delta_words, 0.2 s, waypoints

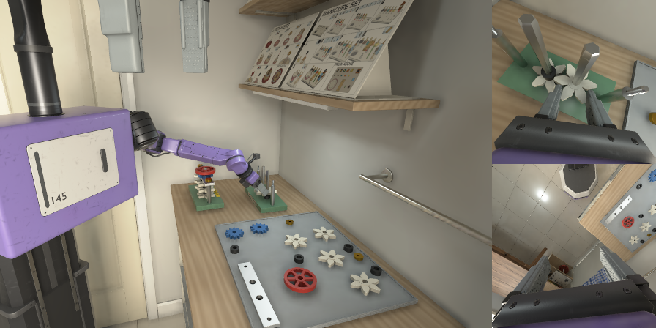R -79 -9 306, 0 100 0, 39 0 92, 94. L 74 501 1189, 56 76 34, 52 0 -86, 46. Base. Camera 572, 0 30 95, 100 -1 0

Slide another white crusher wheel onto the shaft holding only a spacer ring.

R right 0 L down 10 tipaway 0 open 10 B500500500
